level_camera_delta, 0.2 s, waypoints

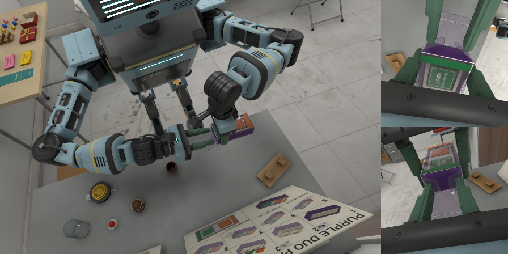R 1 599 329, 94 17 29, 29 1 -96, 35. L 42 600 342, 0 100 -1, -28 1 96, 62. Camera 785, -8 85 52, 100 9 0

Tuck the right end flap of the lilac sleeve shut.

R500500500500500499485 L499500500500500500492
